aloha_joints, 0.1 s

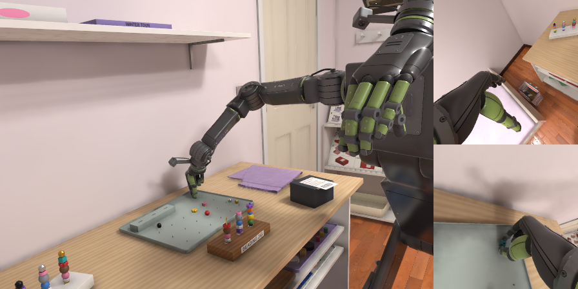R joints 81 75 -120 78 -123 68 -57, 360 -647 24, -1 0 -100, -21 -98 0, 4, tips 15 33 125, 16 60 126, 6 44 74, -10 40 66, -21 39 60. L joints 81 42 -41 105 60 -110 43, 509 227 403, 0 0 -100, -100 0 0, 96, tips 15 12 123, 21 -106 124, 4 -106 125, -13 -107 122, -28 -104 102. Torso joints 443. Base. Camera 934 502 511, -51 -83 -22, -84 53 -7
[1.408, 0.729, -0.710, 1.830, 1.050, -1.919, 0.750, 1.00, 0.015, 0.012, 0.123, 0.021, -0.106, 0.124, 0.004, -0.106, 0.125, -0.013, -0.107, 0.122, -0.028, -0.104, 0.102, 1.420, 1.317, -2.089, 1.356, -2.142, 1.185, -0.990, 0.04, 0.015, 0.033, 0.125, 0.016, 0.060, 0.126, 0.006, 0.044, 0.074, -0.010, 0.040, 0.066, -0.021, 0.039, 0.060, 0.443, 0.000, 0.000, 0.000]

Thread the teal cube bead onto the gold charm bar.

[1.408, 0.728, -0.710, 1.830, 1.050, -1.919, 0.750, 1.00, 0.015, 0.012, 0.123, 0.021, -0.106, 0.124, 0.004, -0.106, 0.125, -0.013, -0.107, 0.122, -0.028, -0.104, 0.102, 1.420, 1.317, -2.089, 1.355, -2.142, 1.185, -0.990, 0.00, 0.016, 0.037, 0.124, 0.016, 0.055, 0.125, 0.006, 0.044, 0.074, -0.010, 0.040, 0.066, -0.021, 0.039, 0.059, 0.443, 0.000, 0.000, 0.000]
